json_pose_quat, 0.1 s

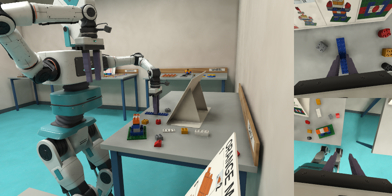R 319 -190 313, 0 0 -100, 0 -100 0, 48. L 400 322 19, 0 0 -100, 1 -100 0, 25. Base. Camera 864 -882 411, -39 89 -22, 92 39 -5
{"right": {"position": [0.319, -0.190, 0.313], "rotation": [0.000, -1.000, 0.000, 0.001], "gripper": 0.048}, "left": {"position": [0.400, 0.322, 0.019], "rotation": [0.001, 1.000, 0.003, 0.001], "gripper": 0.025}, "base": [0.000, 0.000, 0.000]}

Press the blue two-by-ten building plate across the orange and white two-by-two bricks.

{"right": {"rotation": [0.000, -1.000, 0.000, 0.000]}, "left": {"gripper": 0.000}}
